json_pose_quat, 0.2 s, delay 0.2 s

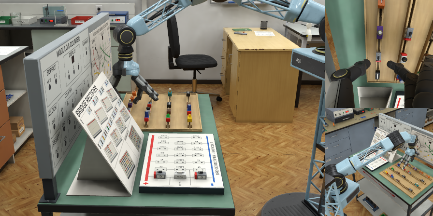R 884 -223 89, -1 1 -100, -96 28 1, 45, tips 0 -36 176, 30 122 159, 0 33 178, -30 125 157. Camera 1096 1321 630, -22 -91 -35, -97 23 -1
{"arm": {"position": [0.884, -0.223, 0.089], "rotation": [0.002, 0.601, -0.799, -0.006], "gripper": 0.045, "thumb": [0.000, -0.036, 0.176], "index": [0.030, 0.122, 0.159], "middle": [0.000, 0.033, 0.178], "ring": [-0.030, 0.125, 0.157]}}

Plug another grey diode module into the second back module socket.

{"arm": {"position": [0.885, -0.227, 0.077], "rotation": [0.002, 0.600, -0.800, -0.003], "gripper": 0.046, "index": [0.030, 0.126, 0.155], "ring": [-0.030, 0.124, 0.157]}}
